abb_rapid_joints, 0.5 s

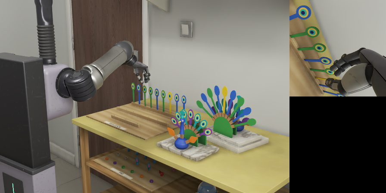R joints 113 2 58 57 -99 -77 57, 642 -28 192, -6 -40 -91, 98 -18 2, 14, tips 13 26 104, 20 53 105, 5 52 105, -9 34 56. Torso joints 731. Base. Camera -920 -1202 660, 77 58 -27, 60 -80 -1
MoveAbsJ [112.5,1.8,58.0,57.4,-98.7,-77.2,57.4], vmax, fine, tool0;
g_MoveTo 13.7;
Set_thumb [12.6,26.1,104.0];
Set_index [19.7,52.8,105.5];
Set_middle [5.1,52.1,104.7];
Set_ring [-8.9,34.1,55.5];
Set_torso [731.4];
Set_base [0.0,0.0,0.0];

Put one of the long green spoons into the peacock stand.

MoveAbsJ [112.6,1.5,58.0,57.3,-98.7,-77.4,57.6], vmax, fine, tool0;
g_MoveTo 14.2;
Set_thumb [12.7,26.3,104.1];
Set_index [19.6,52.8,105.4];
Set_middle [5.6,52.1,104.9];
Set_ring [-8.9,34.1,55.0];
Set_base [50.3,-76.4,0.2];
